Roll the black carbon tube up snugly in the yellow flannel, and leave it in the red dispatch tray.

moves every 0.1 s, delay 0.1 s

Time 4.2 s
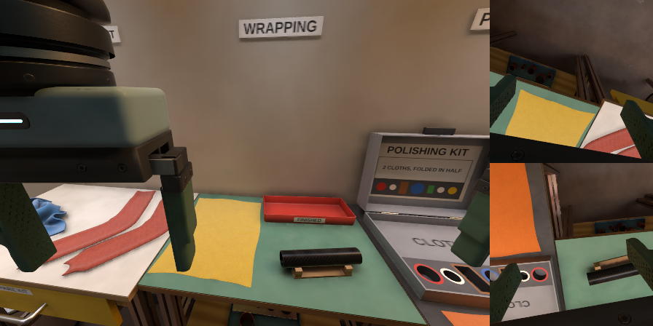C522 R573538285500600499400500501110e621488225 L475531281501600500400501501110e403503274 E500522

hold
B501501500
B502504499
B504508498
B507512497
B509515496
B511519495
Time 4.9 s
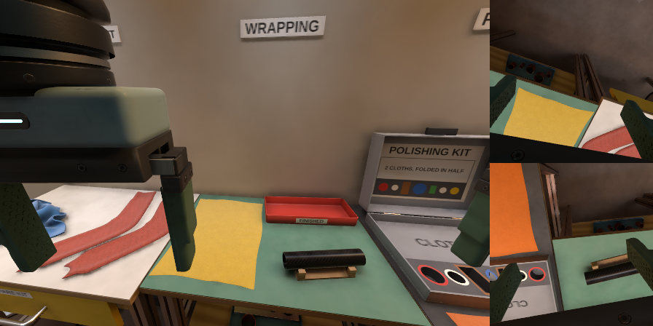C522 R573538285500600499400500501110e620488225 L475531281501600500400501501110e403503275 E500522

B512522494
B514525494
B516528493
B518531492
B519533492
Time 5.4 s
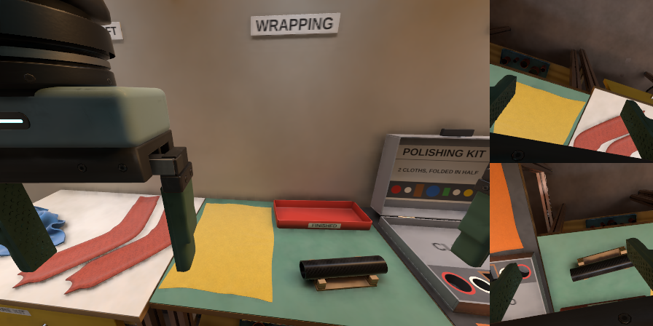C522 R573538285500600499400500501110e621488225 L475531281501600500400501501110e403503275 E500522

B519534492
B520536491
B521537490
B521537490
B521537491
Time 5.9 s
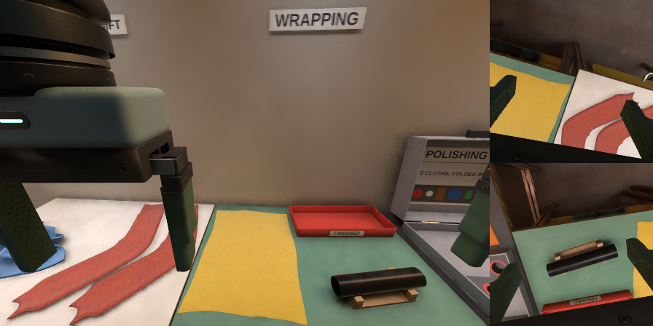C522 R573538285500600499400500501110e621488225 L475531281501600500400501501110e403503275 E500522

B521537491
B521537491
B521536491
B520535491
B518533491
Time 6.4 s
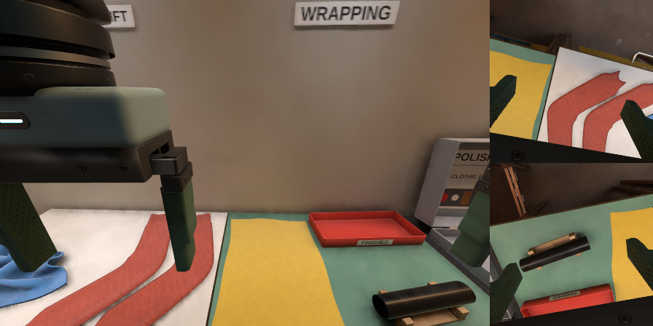C522 R573538285500600499400500501110e621488225 L475531281501600500400501501110e403503275 E500522

B517530492
B516527493
B515525494
B513523495
B510519495
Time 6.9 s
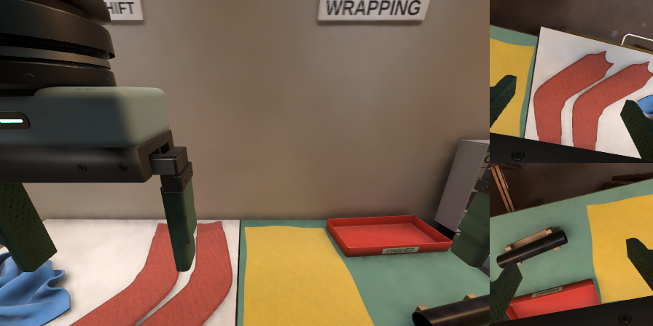C522 R573538285500600499400500501110e621488225 L475531281501600500400501501110e403503274 E500522

B508515496
B507512497
B505508498
B502504499
hold
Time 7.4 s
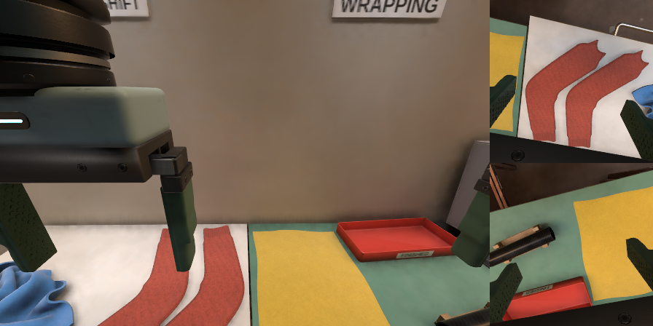C522 R573538285500600499400500501110e621488225 L475531281501600500400501501110e403503274 E500522

hold
hold
hold
hold
hold
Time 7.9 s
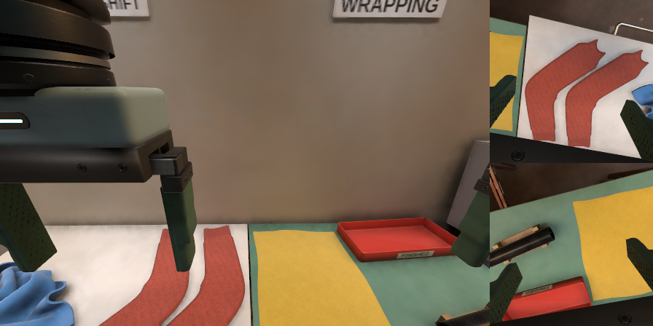C522 R573538285500600499400500501110e621488225 L475531281501600500400501501110e403503274 E500522

hold
R510507503500509501494e511511502 L506510500500494500493
R521515506501518501483e519519501 L511521501500488500481
R532521509502525501500 L517529502500484500500
R537523510502531502486 L520534501500480500485
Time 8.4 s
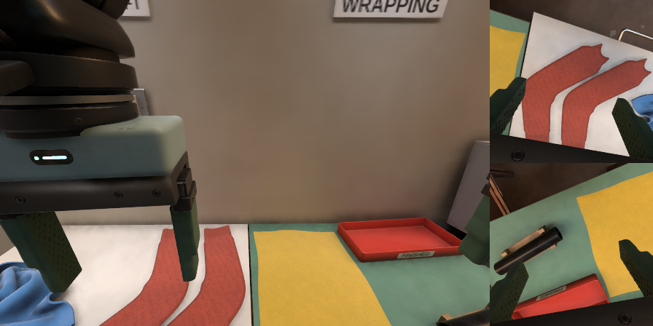C522 R579542287499600500402499519093e625493225 L478537281501600500401501489091e404504275 E500522

R541526511502535502500 L522539500500477500500e516512516
R543529512502537502490 L525542501501475500485e519513518
R542531512502537502500 L526544502501475500500e522511516
R540532512502536502493 L526545502500474500485e524517518
R534532511502533501500 L526544501500474499500e525519518
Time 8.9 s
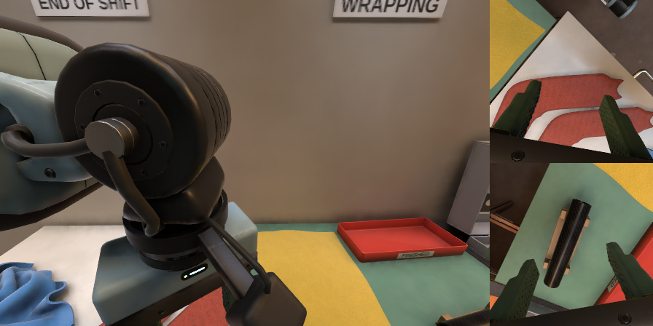C522 R602558293496600505436494576065e634503220 L491560282500600501416500446055e414509283 E500522

R526532509502528501500 L525542501500475499488
R515531507502522501500 L522538501500477500500
R507531505501517501500 L519535501501480500494
R502530504501512500500 L516528501501484500500
R500527503501508500500 L512520500500488499500
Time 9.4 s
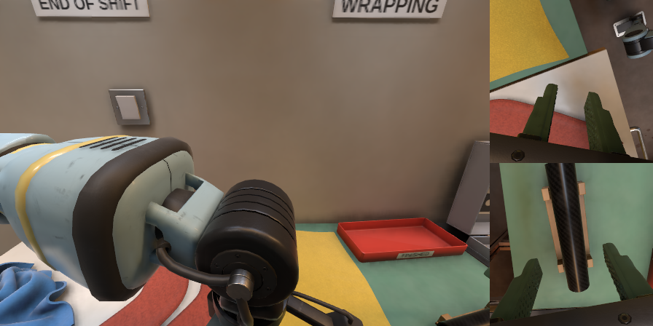C522 R612576297497600509476491597065e638510220 L504581283499600501446500416030e428517290 E500522

R499515501501504500500 L506510500500493499500
R499504500 L502503500
L500500500
R500500500500500500500
E499502
E489519
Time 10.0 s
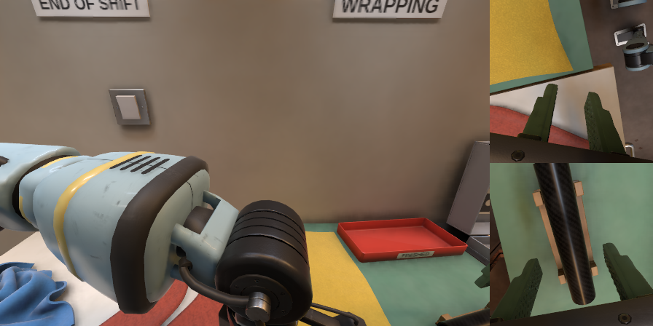C522 R612582298498599510481490598065e639512221 L506585283500600501454501411030e431519292 E500522

E473548
E455579
E444599
E444598
E456578
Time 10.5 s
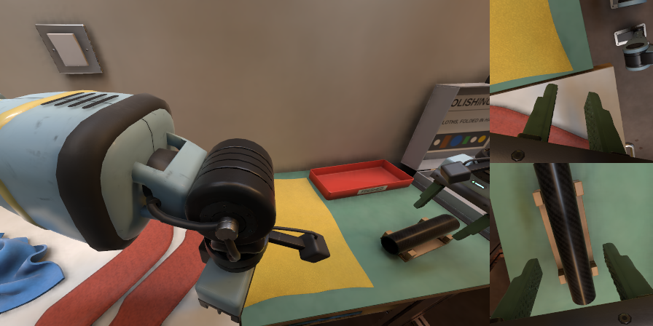C538 R600576316497599509466490593065e639506245 L498580285500600501468501405030e422513282 E491538

hold
hold
hold
hold
hold
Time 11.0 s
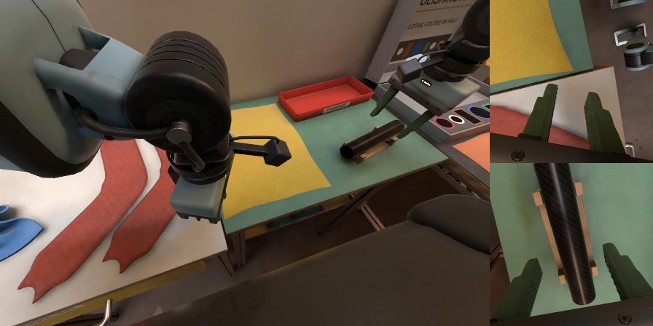C553 R586572333495599509452490587065e635502269 L490575287500600501483501401030e416509272 E482553

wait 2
R499510501500501500494
R498521501500501500489
R498526501
R498525502500500500497
R498521502
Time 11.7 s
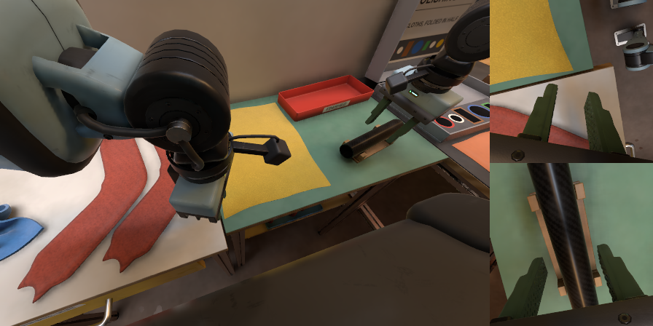C553 R585579334495600509453490588054e635504272 L490575287500600501483501401030e416509272 E482554

R499517502
R500510501
R500503500
hold
R500499500500500500481
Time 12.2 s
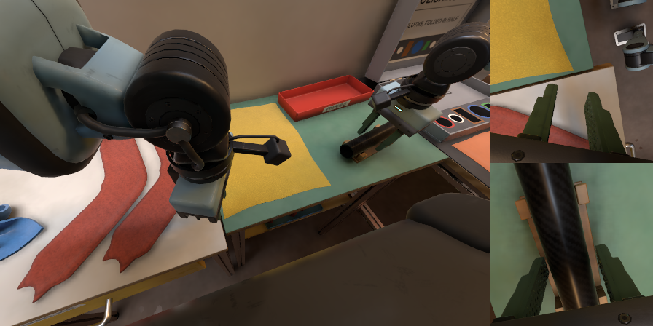C553 R584587334495600509453490588051e634506275 L490575287500600501483501401030e416509272 E482554

hold
R500500500
hold
hold
R500500500500500500492
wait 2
R501491497
R501481495
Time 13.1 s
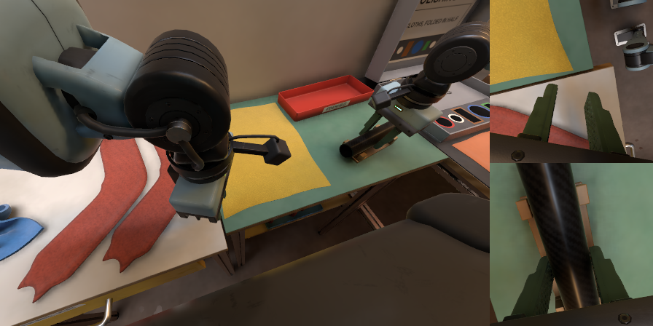C553 R584587334495600509453490588038e634506275 L490575287500600501483501401030e416509272 E482554

R498476495
R490476497499501500500
R471478499499502500500
R453482499498503499500
R445489498497504499500
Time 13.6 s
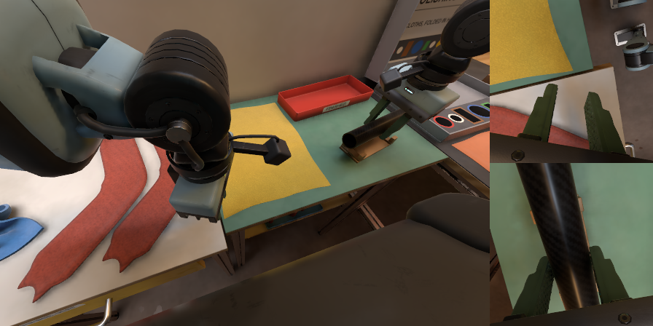C553 R579575333496600508454491588038e631500273 L490575287500600501483501401030e415509272 E482554

R443496496497505500500
R442500494498506500500e457483528
R440502492497507500500e462499533
R441503492497507500500e467511536
R444503492497506500500e469517535
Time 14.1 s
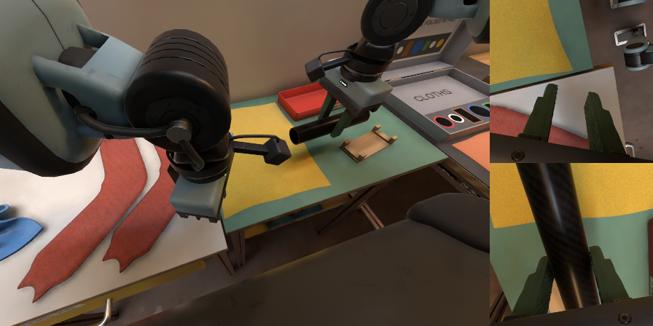C553 R548572330499600503463497593038e608488290 L490575287500600501483501401030e416509272 E482554

R450504492498504500500e470517530
R456506494499503500500e471516525
R462513495e474519523 Le501496499
R468522496e477524523
R475524497500500501500e481524519
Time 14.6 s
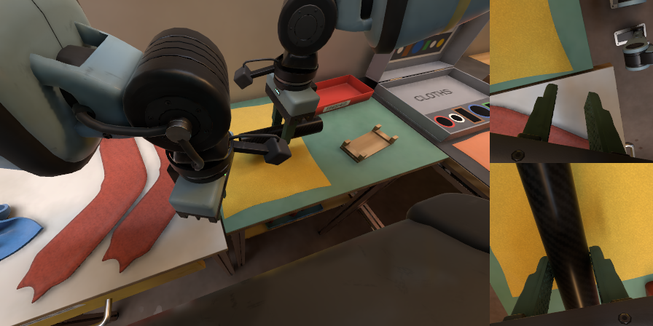C553 R522576327501600500470500595038e592497306 L490575287500600501483501401030e416508272 E482554

R481522498e487525516
R489513499e495518510
Re498506503
hold
hold
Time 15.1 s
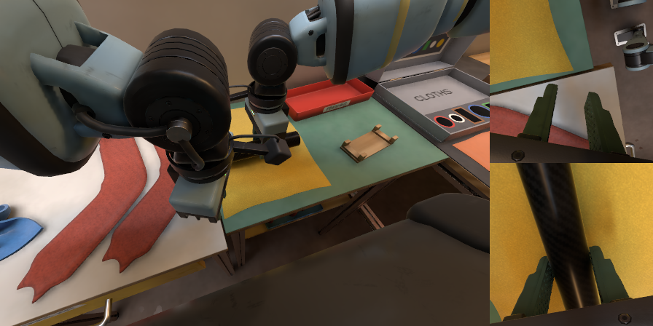C553 R513585326500600500470500596038e585507313 L490575287500600501483501401030e416508272 E482554

R500505500
R501510500
R501511500e500507503
R500509500e500507503
R500505500e500505502
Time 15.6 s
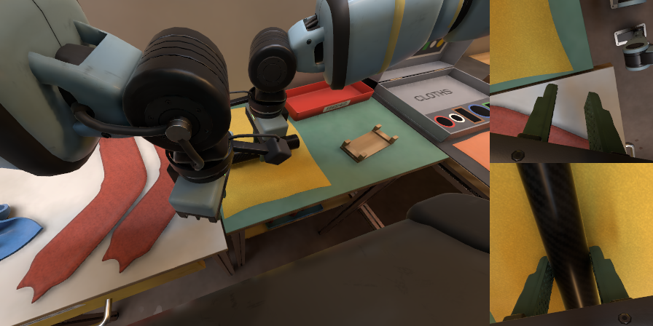C553 R513588326500600500470500596038e585509314 L490575287500600501483501401030e416508272 E482554

hold
hold
R500501500499500500514
hold
hold
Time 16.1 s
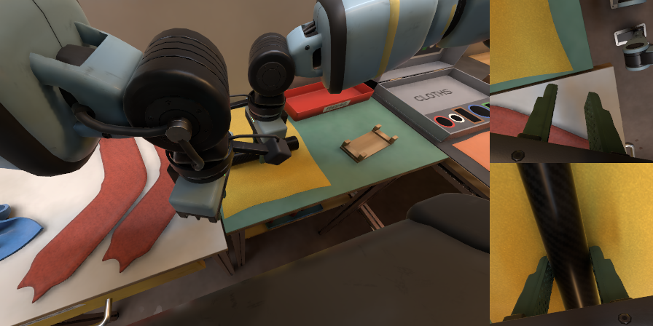C553 R513589326500600500470500595044e585510314 L490575287500600501483501401030e416508272 E482554

hold
R500498500
R500486501
R502475500
R509473494500497500497
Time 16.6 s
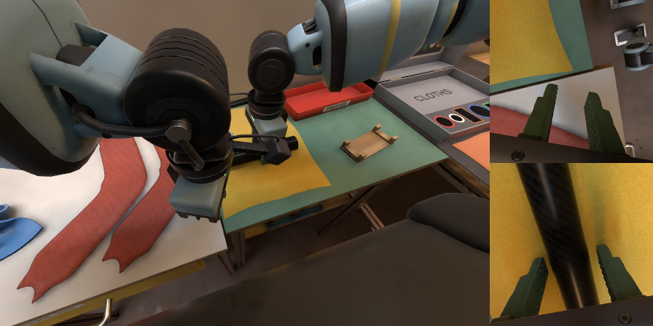C553 R513587326500600499470501595052e585509314 L490575287500600501483501401030e416508272 E482554

R519477488500493500489 L500501500
R533485481500487500500 L502505501
R545495475500482500491e548506483 L504510502
R552505470500478500500e554516480 L506514503
R552512469500477499500e553520477 L506516504
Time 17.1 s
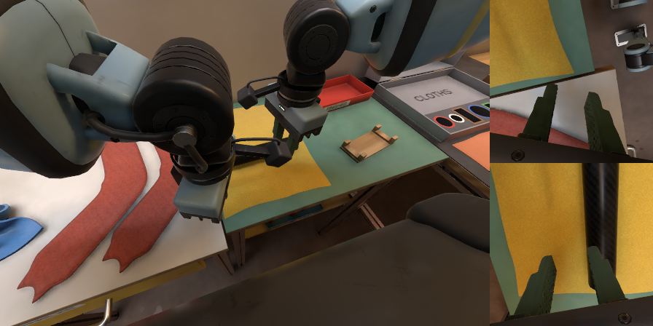C553 R527577318499600500453500588032e602506307 L491577287500600501483501401030e417509273 E482554

R543516475500482499500e543522479 L506517504
R531518482500489500500 L506517503
R519519488 L505514503500501500500
R511518493500499499497 L504511503
R505511497
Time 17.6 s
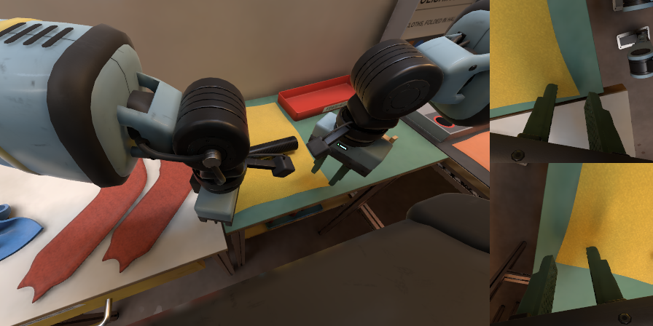C553 R547585305499600500431499572032e622517296 L494586289500600501483501401030e421514276 E482554

L500502500
hold
hold
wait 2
R500502500 L500502500
R501505500 L500505499
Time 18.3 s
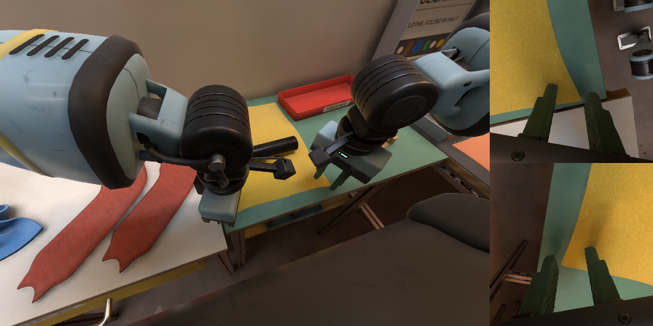C553 R548588305500600501431500572029e623518296 L494588290500600501483501402030e421515277 E482554

R502507500 L501507499
R501508500 L501507500
R500506500 L500506500
R500504500 L500505500
R500504500
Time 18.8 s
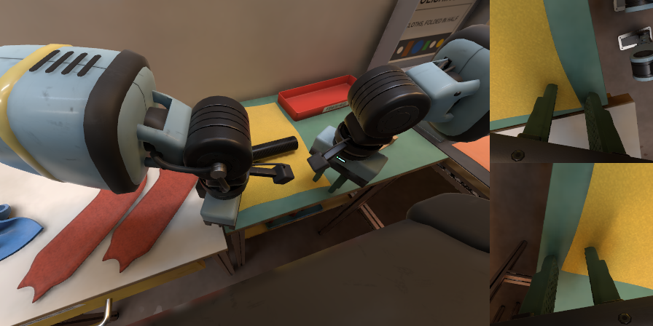C553 R549591305500600501431499572029e623519297 L495591290500600501483501402030e422516277 E482554

R500503500
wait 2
R500503500499500500492 L500503500499500500492
hold
R501503500499500500492 L500503500499500500492
R501503499 L499503499500500501492
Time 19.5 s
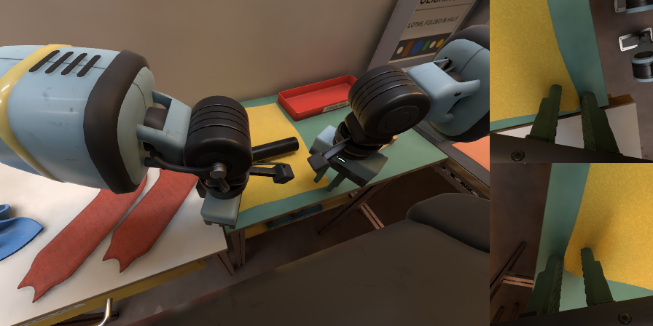C553 R548591305499600501431499572021e623519297 L495591290500600501483501402022e422516277 E482554

R501503499500500499494 L499503499500500501492
L499503498499500501494
R502503500499500499497 L498503499499500501496
L498504499499500501497
R502503500499500499497
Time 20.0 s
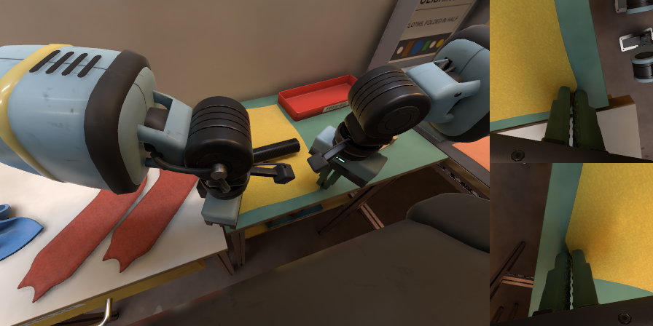C553 R548591305499600501430499572005e623519297 L495591290500600502483502402005e422516277 E482554

L498504499499500501497
hold
hold
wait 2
R502499494497500498500 L501499493495499500500
R503495487495500497500 L505495488492499499500
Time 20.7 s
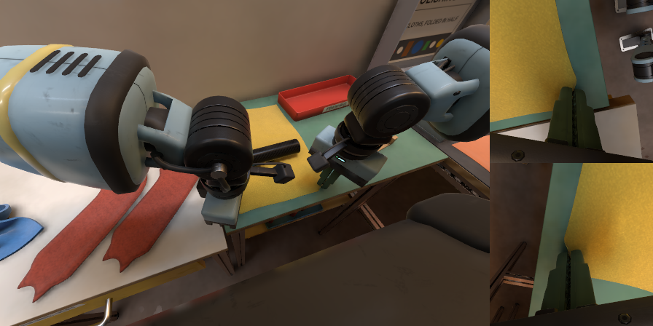C553 R548591305499600500430499572002e623519297 L495591290500600502483502402002e422516278 E482554

R505494482494500497500 L506495482492500499500
R507496478493500497500 L507496478493500499500
R507498479493500497500 L506497479493500498500
R505496485494500498500 L504496484493500498500
R500486500494500498500 L499487500493500498500
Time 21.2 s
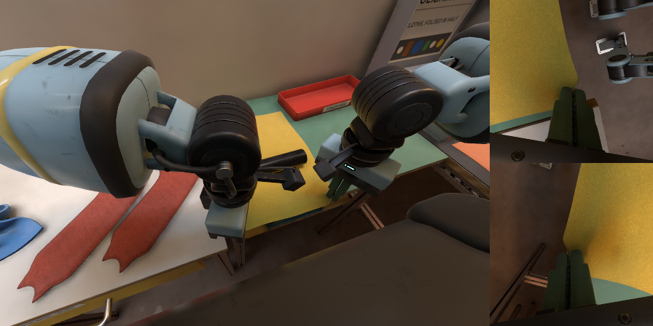C553 R551589295504599489431511571002e623518296 L498589280503599488483489402002e422518278 E482554

R495476516494500498500e490492505 L495477516494500499500
R491473527495500498500 L492473527495500499500
R490474532497500498500 L490473532497500499500
R490478533499500499500 L489478534e500493498
R489484534 L489485534e502494499
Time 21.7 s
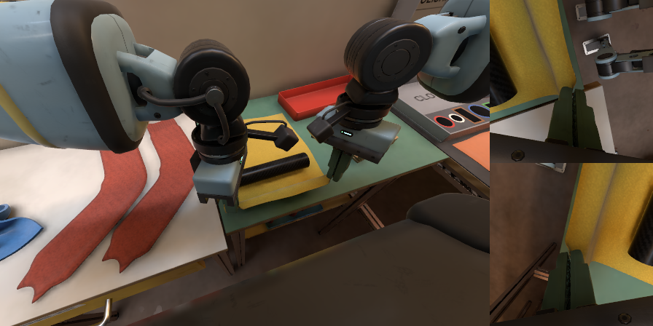C553 R548577304507598479431520570002e618512298 L496577289506597478483480404002e420518277 E482554

R489494536 L489495536
R489504537 L489504537
R489512535e482505514 L489512535
R491516531e483509514 L491517530
R493521524 L493521523
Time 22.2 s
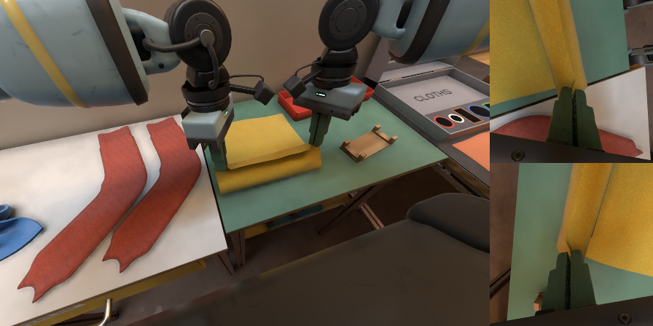C553 R542576323507597479431520570002e608511305 L489575309506597478483480404002e422520278 E482554

R495525517 L495524517
R497524510 L497524510500500500500
R499521506 L498521506
R500512503 L499512502
R500504501
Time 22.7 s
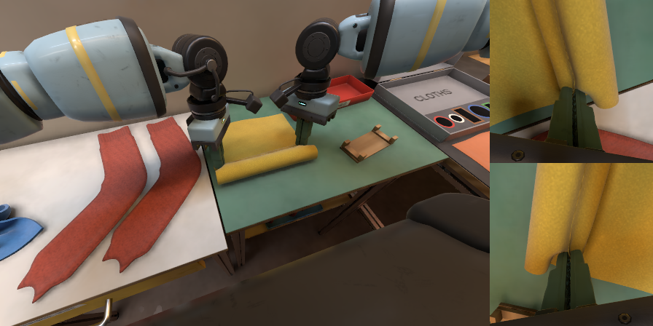C553 R539588332507598479431520570002e603515310 L487588317506597478483479404002e425527281 E482554

hold
hold
hold
R500500501500500500514 L499500502500500500514
R499498503 L499498503
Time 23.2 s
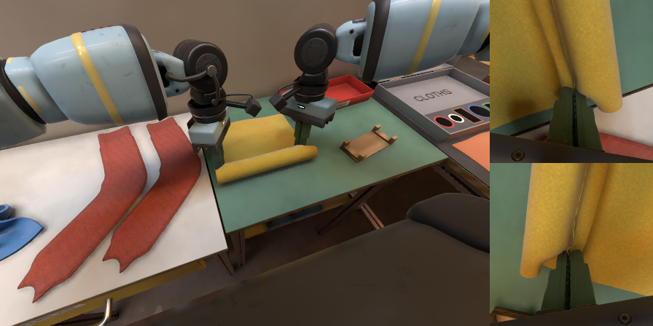C553 R539589332507598479431520570002e602516310 L487589317506597478483480404002e425528281 E482554

R498491505 L499491504
R498482505500499500516 L498483504
R499473499502494500500 L493473498
R500469492503488501531e508489492 L488467491
R500479487505480503500e511494492 L486468487501500501500e484478490
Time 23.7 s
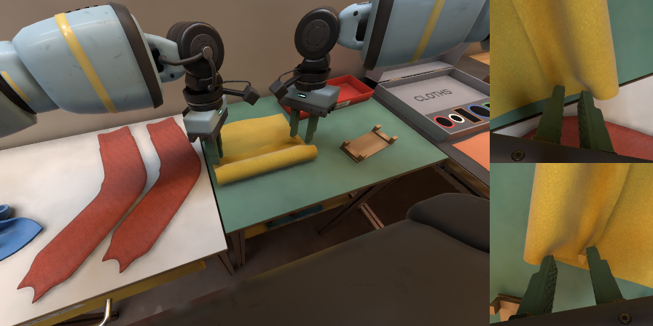C553 R539581333508598481428519567032e602512309 L485581318506597478483480404016e424525280 E482554

R500493484507473503540e512498493 L486473486503500501500e482479488
R499499481509466504537e515500492 L486478486506500502500
R498501479511460505535e516501491 L485480487508500502500
R498500480511461505500e515503491 L485481488509501503500
R497500482509465504500e515504492 L486483489509501503500
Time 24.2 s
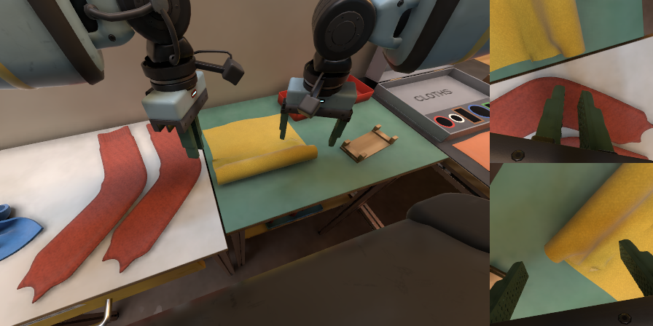C553 R538576324506600500402506520103e609511305 L477567311504599487483488402016e413514273 E482554

R497500485507470503500e513503493 L489487491508500502500
R498500489506477503500e511505494 L492490493506500502500
R499500494503487502500e507503496 L496495496
Re502501499
R499500500500500500500 L499500501500500500500
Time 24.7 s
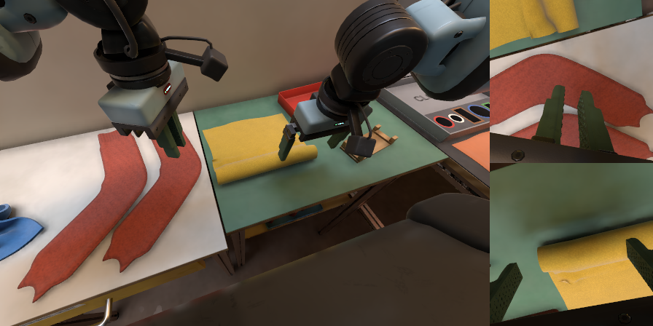C553 R537576317496599514404500471110e615513301 L472560307500600500483500402016e407507267 E482554

hold
hold
hold
B500504500
B500512500
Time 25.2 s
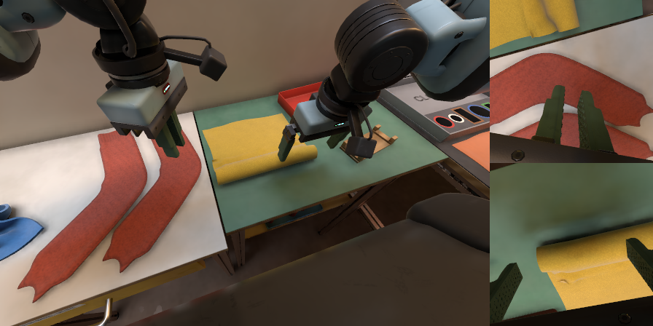C553 R537576317496599514404500471110e615513301 L472560307500600500483500402016e406507267 E482554

B500521500
B500527500
B500529500
B501528500
B501525500
